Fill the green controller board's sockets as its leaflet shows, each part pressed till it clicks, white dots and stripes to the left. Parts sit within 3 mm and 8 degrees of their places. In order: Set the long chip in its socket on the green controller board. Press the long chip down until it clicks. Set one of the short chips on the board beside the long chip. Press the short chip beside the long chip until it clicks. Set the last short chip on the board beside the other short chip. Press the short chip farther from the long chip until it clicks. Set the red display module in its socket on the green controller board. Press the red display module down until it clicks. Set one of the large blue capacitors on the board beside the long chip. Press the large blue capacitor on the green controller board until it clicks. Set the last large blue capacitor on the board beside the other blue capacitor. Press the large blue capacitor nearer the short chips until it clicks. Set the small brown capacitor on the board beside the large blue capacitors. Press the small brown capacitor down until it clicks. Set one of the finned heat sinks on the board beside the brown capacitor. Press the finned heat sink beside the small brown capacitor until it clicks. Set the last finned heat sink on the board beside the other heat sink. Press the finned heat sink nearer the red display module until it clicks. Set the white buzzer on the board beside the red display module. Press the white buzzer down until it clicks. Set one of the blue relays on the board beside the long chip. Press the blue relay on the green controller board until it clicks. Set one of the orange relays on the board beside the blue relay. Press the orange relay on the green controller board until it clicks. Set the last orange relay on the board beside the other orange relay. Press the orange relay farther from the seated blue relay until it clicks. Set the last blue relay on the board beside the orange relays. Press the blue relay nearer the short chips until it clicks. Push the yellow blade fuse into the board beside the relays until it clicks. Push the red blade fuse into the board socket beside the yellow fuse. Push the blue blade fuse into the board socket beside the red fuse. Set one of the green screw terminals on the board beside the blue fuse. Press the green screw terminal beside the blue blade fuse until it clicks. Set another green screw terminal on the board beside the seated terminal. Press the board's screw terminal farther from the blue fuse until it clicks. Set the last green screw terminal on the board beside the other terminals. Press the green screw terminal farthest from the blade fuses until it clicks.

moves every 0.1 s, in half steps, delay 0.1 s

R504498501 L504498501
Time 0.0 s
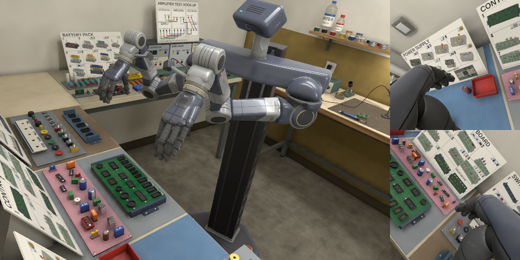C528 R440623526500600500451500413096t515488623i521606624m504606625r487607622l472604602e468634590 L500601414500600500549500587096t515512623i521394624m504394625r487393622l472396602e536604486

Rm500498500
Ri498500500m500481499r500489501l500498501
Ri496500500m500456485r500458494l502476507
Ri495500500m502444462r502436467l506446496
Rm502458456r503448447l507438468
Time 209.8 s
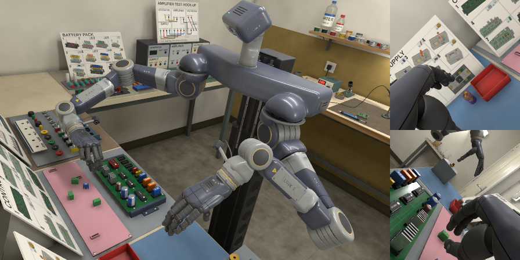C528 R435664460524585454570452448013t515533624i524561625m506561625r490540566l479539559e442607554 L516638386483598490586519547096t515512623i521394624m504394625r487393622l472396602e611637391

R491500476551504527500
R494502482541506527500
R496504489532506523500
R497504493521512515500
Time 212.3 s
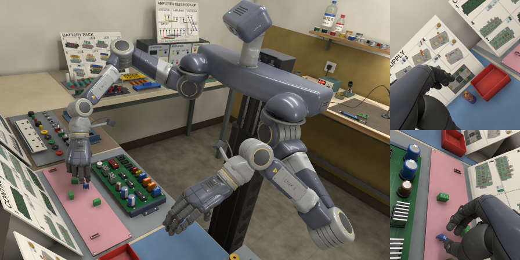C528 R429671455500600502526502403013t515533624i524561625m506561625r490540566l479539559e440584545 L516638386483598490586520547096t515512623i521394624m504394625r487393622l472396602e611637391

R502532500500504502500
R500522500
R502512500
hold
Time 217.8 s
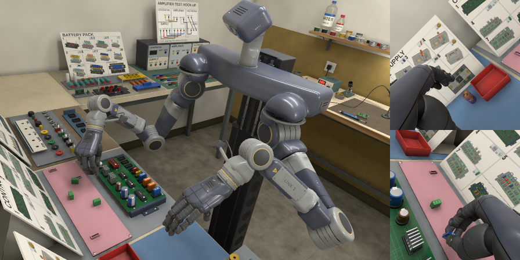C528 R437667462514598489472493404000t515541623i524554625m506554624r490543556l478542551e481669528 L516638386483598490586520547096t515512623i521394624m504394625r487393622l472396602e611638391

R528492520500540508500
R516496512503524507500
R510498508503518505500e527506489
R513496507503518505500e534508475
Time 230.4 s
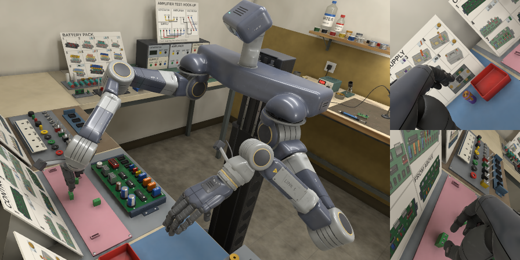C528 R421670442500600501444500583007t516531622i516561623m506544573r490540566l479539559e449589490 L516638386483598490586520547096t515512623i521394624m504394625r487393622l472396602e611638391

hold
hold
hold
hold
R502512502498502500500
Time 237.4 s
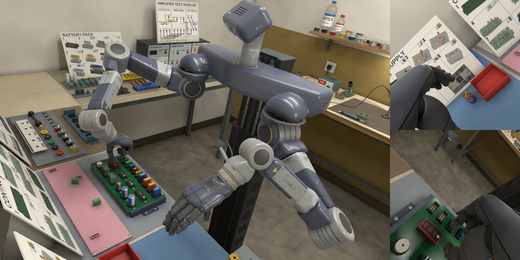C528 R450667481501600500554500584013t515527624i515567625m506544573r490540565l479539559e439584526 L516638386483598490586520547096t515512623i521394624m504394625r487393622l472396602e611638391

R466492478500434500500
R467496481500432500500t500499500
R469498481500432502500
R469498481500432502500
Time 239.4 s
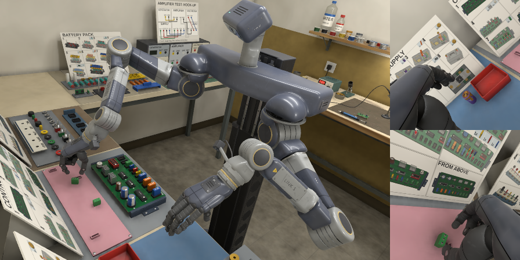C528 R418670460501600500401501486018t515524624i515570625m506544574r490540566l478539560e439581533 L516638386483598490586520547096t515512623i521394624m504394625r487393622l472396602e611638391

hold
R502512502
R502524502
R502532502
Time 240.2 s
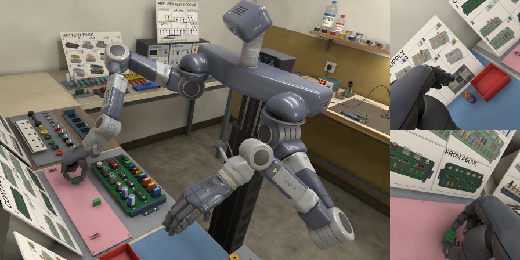C528 R418678460501600500401501486013t515528624i515566625m506544574r490540566l478539560e438586532 L516638386483598490586520547096t515512623i521394624m504394625r487393622l472396602e611638391

Rt500504500i500495500
Rt500501500i500498500
R502496500t500505498i501495498m500500499r500500499l501500499
R503478503500502500500t500509497i501490497m500500497r500500497l501500497
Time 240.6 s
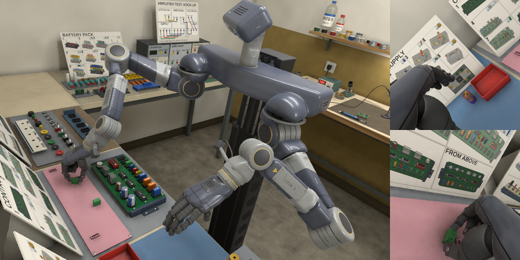C528 R418678460501600500401501486010t515529625i515564626m506544574r490540566l478539560e438586532 L516638386483598490586520547096t515512623i521394624m504394625r487393622l472396602e611638391

R505458505500508502500t501511497i502489497
R513454515500528502500i501490497m500500497r500500497
R526460522500548500500t501511497i501489497m500500497r500500497l501501497
R533470527500560500500m500500497
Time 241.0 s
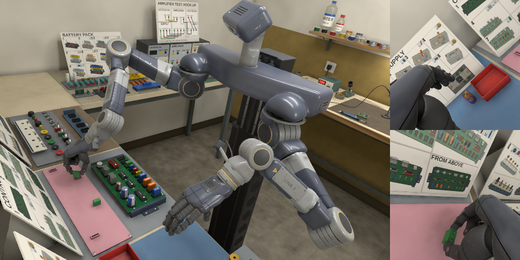C528 R420671463500600499400500501009t515530624i516563625m506544571r490540563l479539557e439582532 L516638386483598490586520547096t515512623i521394624m504394625r487393622l472396602e611638391

R535478530500564500500m500500497r500500497
R535484530500566498500m500500497r500500497l500500498
R534488532502568498500
R534490532502568500500m500500497r500501497l500500498
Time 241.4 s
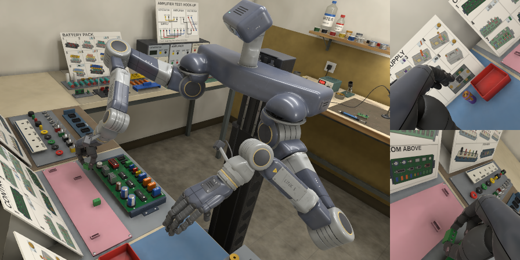C528 R427666469500600499412501547009t515530624i515563625m506544568r490540559l479540554e439581526 L516638386483598490586520547096t515512623i521394624m504394625r487393622l472396602e611638391

R534492532500566500500
R534496532500566498500i502489497m500500497l500501499e502500480
R536498532500566498500e504494482
R534496532502566500500m500501498r499501499l500501499e504490489
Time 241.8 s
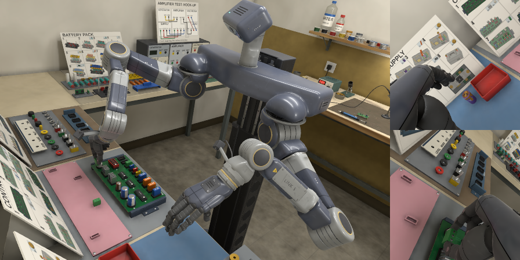C528 R434665475500600500441500580009t515530624i515563625m506544565r490541557l479540552e439582522 L516638386483598490586520547096t515512623i521394624m504394625r487393622l472396602e611638391

R534498532502566500500e503488495
R534500532500566500500e501494506
R534502532500566498500e496508518
R532504531500566498500
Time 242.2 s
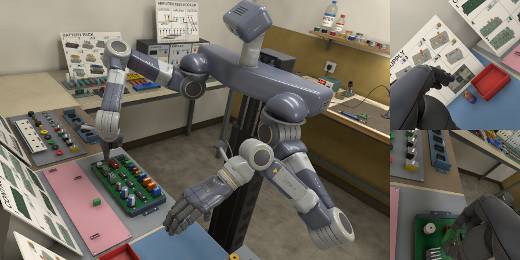C528 R442665482500600500493500600009t515530624i516563625m506545563r490542556l478541551e440580521 L516638386483598490586520547096t515512623i521394624m504394625r487393622l472396602e611638391

R532504531500566500500
R534506532500566500500
R534508532500566500500
R532512531500562500500
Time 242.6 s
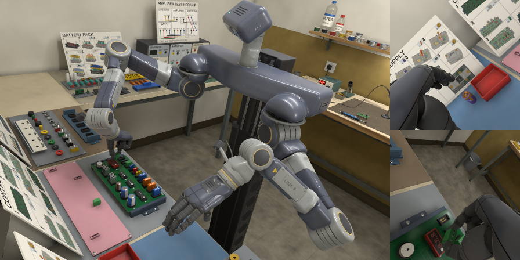C528 R449666489500600500542500591009t515530624i516563625m506545563r490542556l478541551e439582529 L516638386483598490586520547096t515512623i521394624m504394625r487393622l472396602e611638391

R531516529500556498500
R524522523500546498500
R515524515500532500500
R509516508500516500500
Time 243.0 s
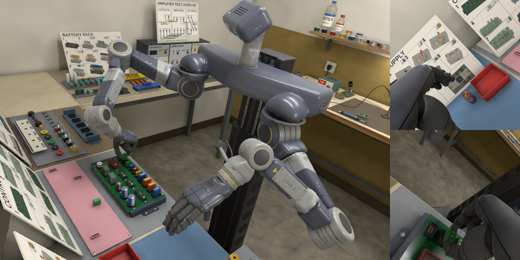C528 R455670494501600501573499568009t515530624i516563625m506545563r490542556l478541551e439585539 L516638386483598490586520547096t515512623i521394624m504394625r487393622l472396602e611638391

hold
hold
hold
R500500500500502500500
R500504500502504502500
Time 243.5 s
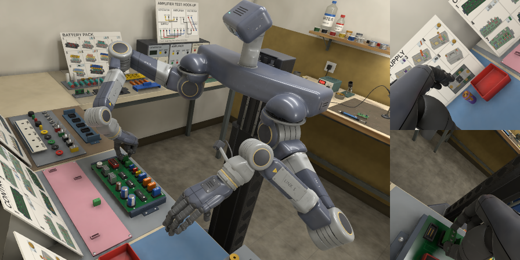C528 R456672494501600501576499565009t515530624i516563625m506545563r490542556l478541551e439586541 L516638386483598490586520547096t515512623i521394624m504394625r487393622l472396602e611638391

R500506500
R500506500t501508498i501492497r500501499l500501500
R502508500t500503499i500497499r500501500l500501500
R502506502t500499500i500501500r500499500l500499500
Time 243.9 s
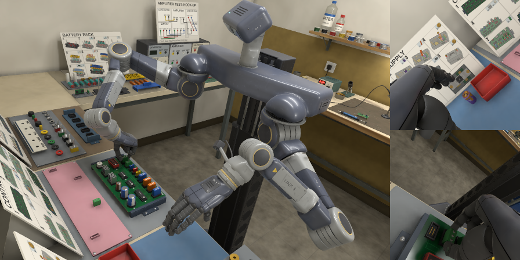C528 R455673494500600501577499563009t515530624i516563625m506545563r490542556l478542551e439587540 L516638386483598490586520547096t515512623i521394624m504394625r487393622l472396602e611638391

R502504502t500498500i500502500r500499500l500499500
Rt500497500i500503500
R502498500t500496500i500504500
Rt500495500i500505500m500498503r500498502l500500503
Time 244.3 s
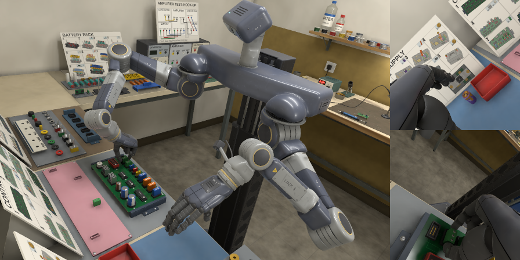C528 R455674494500600501577499563014t515527624i515566625m506545563r490541556l478541551e439588540 L516638386483598490586520547096t515512623i521394624m504394625r487393622l472396602e611638391

R500496500m500500506r500499506l501499503
R500494502t500496500i499504500m500500507r500499505l501499506
R500482502m500500506
R500472500i500502500m500500502r500501504
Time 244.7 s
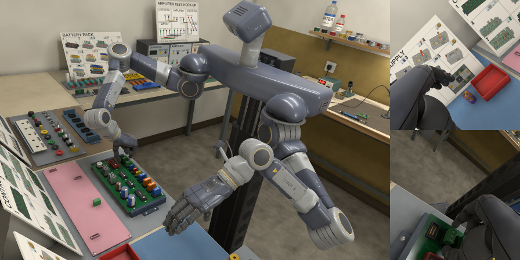C528 R455673494500600501577499563021t515522624i515572625m506544569r490540561l478540556e439587540 L516638386483598490586520547096t515512623i521394624m504394625r487393622l472396602e611638391

R491478492m500500502l500500502
R483490486498500500500m500500502r500501503
R477500481m500500502r500500502l500500501
R477506483m500500502l501500501
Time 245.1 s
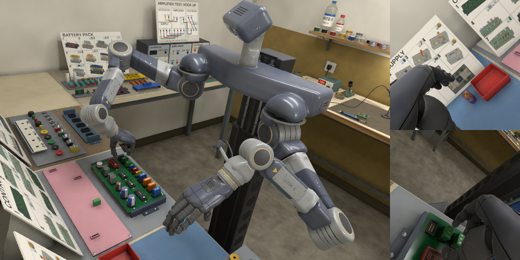C528 R452669492500600500577500563022t515521624i515573625m506544572r490541565l478540558e439585539 L516638386483598490586520547096t515512623i521394624m504394625r487393622l472396602e611638391

R486512491
R496516499
R502520502m500500501l500499501
R500526502
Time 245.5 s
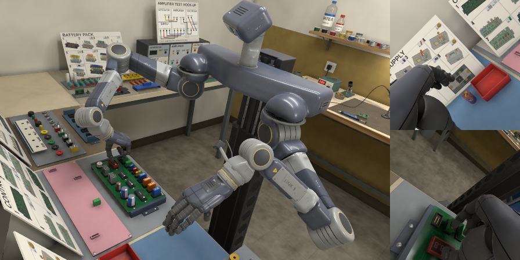C528 R450671490501600501577499564022t515521624i516571625m506544573r490540566l479540559e438587537 L516638386483598490586520547096t515512623i521394624m504394625r487393622l472396602e611638391

R498530500i499502501
R496534499
R494534499i499504502
R494534499i499505503
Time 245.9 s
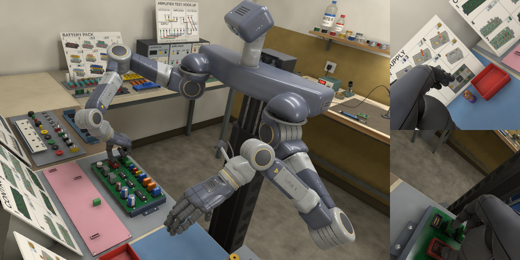C528 R450671490502600503577497564021t515521624i515570624m506544574r490540566l479539560e438588535 L517638386483598490586520547096t515512623i521394624m504394625r487393622l472396602e611638391

Ri499506503
R496534499493502505500
R496530499i499507503
R498512500i499508503
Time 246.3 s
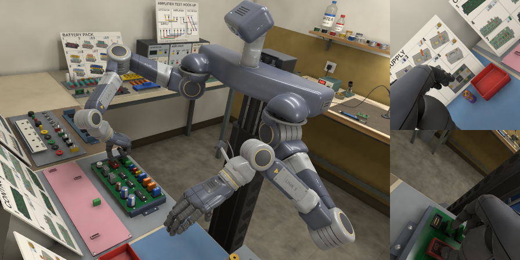C528 R450671490502600503577496564021t515521624i515570624m506544574r490540566l479539560e438588535 L517638386483598490586520547096t515512623i521394624m504394625r487393622l472396602e611638391

R499492496493498505500t500503500i499502502
R501482488495482503500t500505500i500497500l500500499
R502476480495462503500t500502501i500496499
R502478472498446502500
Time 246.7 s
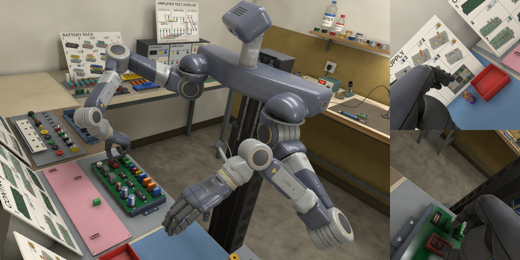C528 R449669489501600501574498568020t515523624i515573626m506544574r490540566l479539560e438587534 L516638386483598491586519547096t515512623i521394624m504394625r487393622l472396602e611638391

R499484465500438502500t500499500l501500500
R498490463500434502500
R496494462498432500500
R496496462500430500500e513478439
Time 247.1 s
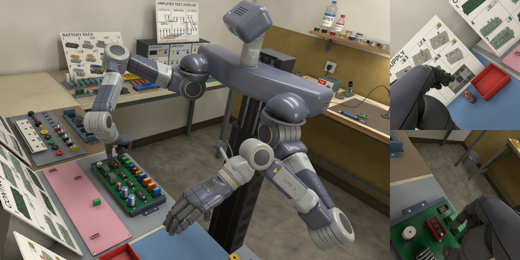C528 R449666481500600500537500593019t515524624i515570626m506544574r490540566l479539559e439584523 L516638386483598490586520547096t515512623i521394624m504394625r487393622l472396602e611638391

R496496462500430502500e519466439
R498496463500432502500e516476452
R498496463500432500500e514484464
R496498462498432500500e513490470
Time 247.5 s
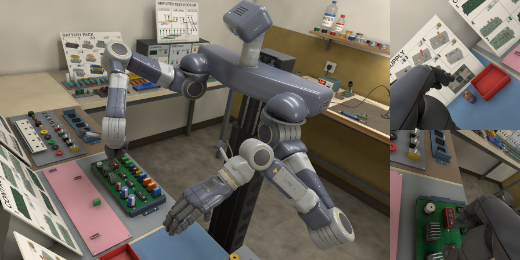C528 R448665471500600500479500598019t515524624i515570626m506544574r490540566l479539559e442579511 L516638386483598490586520547096t515512623i521394624m504394625r487393622l472396602e611638391

R496500462498430500500
R498500463500430500500
R497500465500432500500e502500492
R495500464500432500500
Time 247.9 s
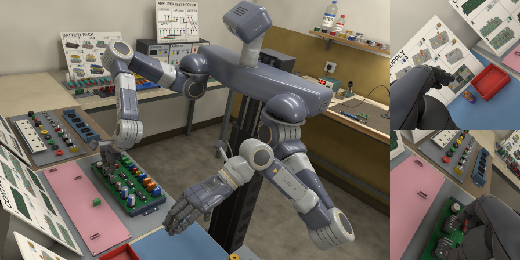C528 R447665463500600501432500573019t515524624i515570626m506544574r490540566l479539559e444577506 L516638386483598490586520547096t515512623i521394624m504394625r487393622l472396602e611638391

R496500462498432500500
R496502462498432502500
R495502464500432502500
R495502464500432500500
